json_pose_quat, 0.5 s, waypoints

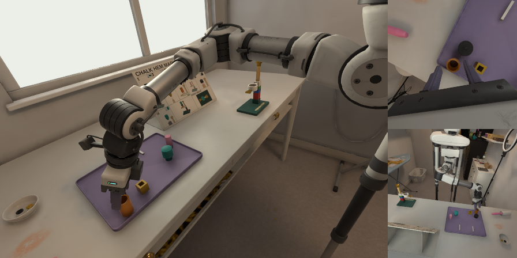R 714 259 77, 30 16 -94, 48 -88 0, 52. Base. Camera 368 419 436, 46 -72 -52, -87 -47 -11
{"arm": {"position": [0.714, 0.259, 0.077], "rotation": [0.043, -0.955, -0.243, -0.166], "gripper": 0.052}, "base": [0.000, 0.000, 0.000]}

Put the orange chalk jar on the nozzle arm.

{"arm": {"position": [0.717, 0.260, 0.049]}}
